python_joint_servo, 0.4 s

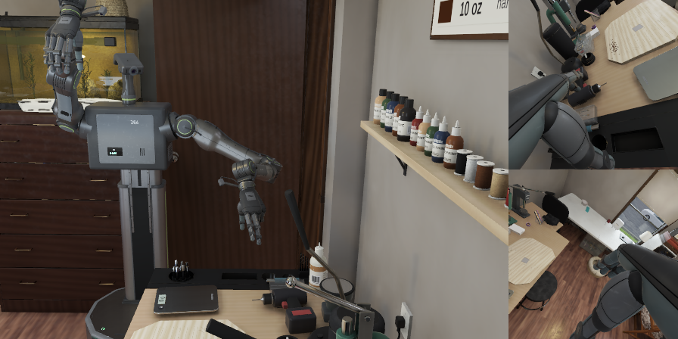R joints 121 10 36 14 -116 24, 711 4 810, 0 0 -100, 100 0 0, 114, tips 18 -13 147, 25 124 148, 5 125 149, -15 125 145, -33 123 122. L joints 7 63 115 45 -80 43, 554 556 190, -2 -2 -100, -95 -32 2, 114, tips 18 2 148, 32 -171 115, 5 -162 138, -12 -45 69, -25 -45 65. Torso joints 755. Camera 2211 569 902, -96 1 -27, 0 100 1
right.servo_j([2.116, 0.180, 0.622, 0.247, -2.029, 0.419])
right.gripper.move(0.114)
right.move_thumb(0.018, -0.013, 0.147)
right.move_index(0.025, 0.124, 0.148)
right.move_middle(0.005, 0.125, 0.149)
right.move_ring(-0.015, 0.125, 0.145)
right.move_little(-0.033, 0.123, 0.122)
left.servo_j([0.126, 1.107, 2.004, 0.781, -1.393, 0.742])
left.gripper.move(0.114)
left.move_thumb(0.018, 0.002, 0.148)
left.move_index(0.032, -0.171, 0.115)
left.move_middle(0.005, -0.162, 0.138)
left.move_ring(-0.012, -0.045, 0.069)
left.move_little(-0.025, -0.045, 0.065)
torso.move(0.755)

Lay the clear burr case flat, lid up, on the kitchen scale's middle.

right.servo_j([2.116, 0.180, 0.624, 0.247, -2.031, 0.419])
left.servo_j([0.286, 0.908, 1.748, 0.471, -1.595, 0.931])
left.move_thumb(0.018, 0.003, 0.148)
left.move_ring(-0.012, -0.045, 0.070)
